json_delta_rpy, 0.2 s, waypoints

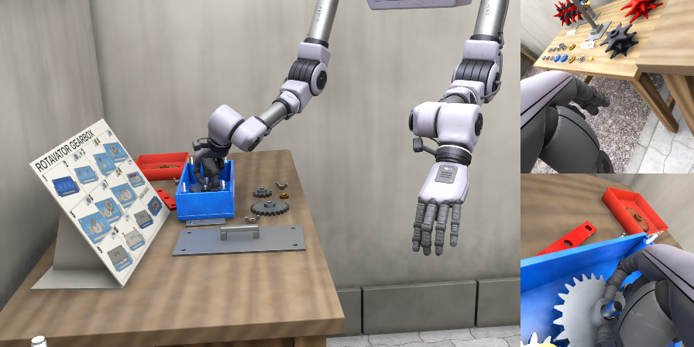R 424 -437 867, 0 0 -100, -44 -90 0, 14, tips 14 26 109, 22 64 110, 5 45 63, -12 43 56, -28 40 51. L 595 243 916, 0 0 -100, -100 0 0, 96, tips 15 12 123, 26 -105 124, 5 -106 125, -16 -106 122, -40 -102 103. Base. Camera 1624 567 1369, -79 -54 -29, -55 83 -5

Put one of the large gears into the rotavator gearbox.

{"right": {"position": {"x": 1.9, "y": -0.8, "z": -10.0}, "rotation": {"roll": 0.0, "pitch": -0.2, "yaw": 0.0}, "grip": 0.00, "thumb": {"thumb_x": 5.2, "thumb_y": 21.9, "thumb_z": -11.0}, "index": {"index_x": -2.0, "index_y": -21.2, "index_z": -14.1}, "middle": {"middle_x": 0.0, "middle_y": -0.5, "middle_z": 0.3}, "ring": {"ring_x": 0.2, "ring_y": -0.6, "ring_z": 0.1}, "little": {"little_x": 0.3, "little_y": -0.4, "little_z": 0.2}}, "left": {"position": {"x": 0.7, "y": -0.5, "z": 0.3}}}
